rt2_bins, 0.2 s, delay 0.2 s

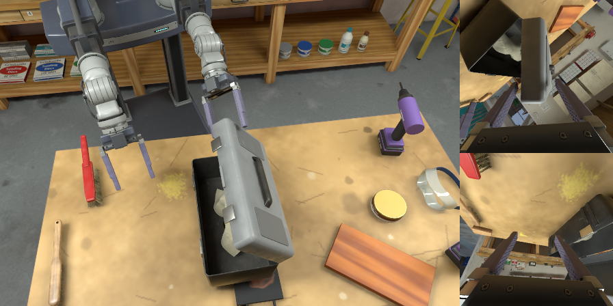R 702 -171 151, 64 0 -77, 0 100 0, 80. L 706 99 237, 90 -13 -41, 36 75 56, 80. Camera 1216 -125 921, -52 23 -82, 40 92 0

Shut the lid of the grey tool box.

0 128 128 128 128 128 128 0 128 116 117 152 139 125 0
